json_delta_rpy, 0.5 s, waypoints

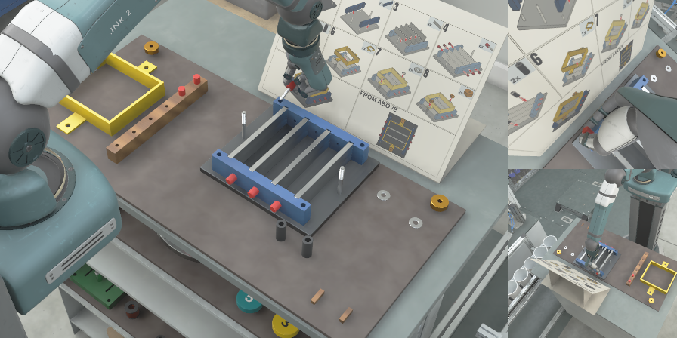R 664 19 91, 5 60 -80, 16 -80 -58, 1, tips 16 35 124, 17 58 126, 6 45 63. Base. Camera -243 -623 1079, 52 42 -74, 63 -78 0

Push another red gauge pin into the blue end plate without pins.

{"arm": {"position": {"x": 28.3, "y": -36.6, "z": -42.5}, "rotation": {"roll": 0.3, "pitch": 14.7, "yaw": -2.9}, "grip": 0.00, "thumb": {"thumb_x": 1.6, "thumb_y": 16.3, "thumb_z": -5.7}, "index": {"index_x": 2.1, "index_y": -16.2, "index_z": -6.1}, "middle": {"middle_x": 0.0, "middle_y": 0.0, "middle_z": -0.1}}}
